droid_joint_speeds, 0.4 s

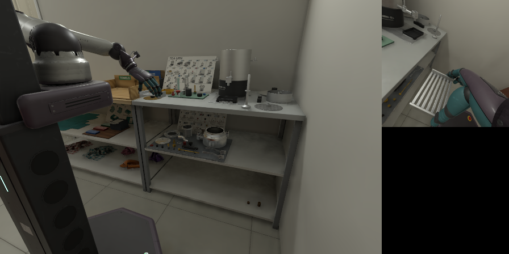R joints -75 75 -80 122 54 42 65, 448 -23 876, 22 -2 -97, 0 -100 2, 96, tips 15 -15 122, 21 109 123, 4 108 125, -13 103 122, -28 100 104. Torso joints 664. Base. Camera -308 -568 1044, 86 36 -37, 38 -92 -2

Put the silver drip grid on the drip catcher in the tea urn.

[0.01, -0.01, 0.00, 0.00, 0.00, -0.01, -0.01, 0.02, 0.000, 0.000, 0.000, 0.000, 0.000, 0.000, 0.000, 0.000, 0.000, 0.000, 0.000, 0.000, 0.000, 0.000, 0.000, 0.000, 0.051, -0.028, 0.000]
